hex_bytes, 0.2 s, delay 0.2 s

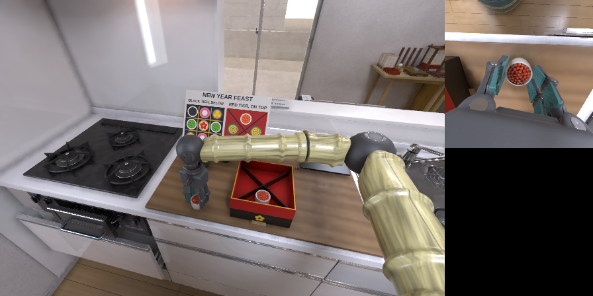R -93 597 465, 1 100 0, -89 0 46, 48. Base. Camera 653, 0 61 79, 100 0 0

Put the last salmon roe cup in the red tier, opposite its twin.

7CB7D763580080080094D800800800
